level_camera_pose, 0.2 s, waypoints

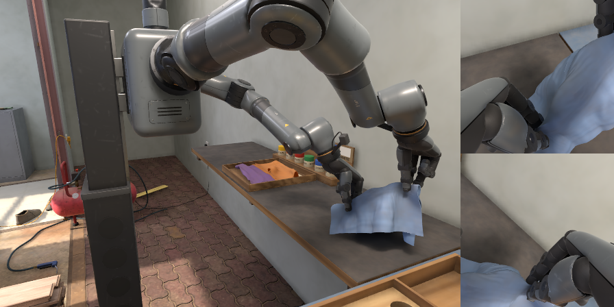R 415 242 631, -3 100 -1, 87 3 49, 0, tips 15 40 125, 24 54 125, 6 53 126, -14 43 56. L 325 337 719, -8 86 -50, -87 -30 -39, 0, tips 17 -38 124, 24 -51 125, 6 -49 125, -14 -43 56. Base. Camera 1218, 0 25 97, 100 1 0
R604561408497600499587503549000t500500500i500500500m500500500r500500500 L581584430492586450413470461000t500500500i500500500m500500500r500500500 B500500500

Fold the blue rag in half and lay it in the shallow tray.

R603558407495600498587505549000t504526490i499488495m500488494 L580579432490589456412472463000t503476490i499514494m500510495
